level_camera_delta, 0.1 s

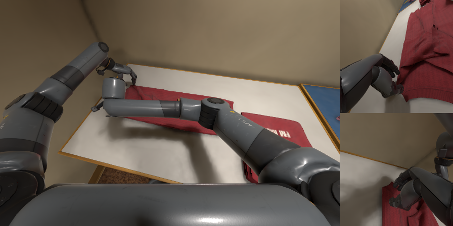R -282 469 367, -2 100 2, -67 -3 74, 31, tips 17 23 124, 26 70 124, 6 71 125, -15 71 121. L -255 479 567, 3 100 0, -93 3 -37, 30, tips 17 -23 123, 26 -70 124, 6 -71 124, -15 -70 121. Base. Head 0 55. Camera 534, 0 82 57, 100 0 0

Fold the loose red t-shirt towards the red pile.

R491513501499500499501t500500500i500500500m500501500r500500500 L500501500500500500501t500500500i500499500m500500500r500501500 B500500500
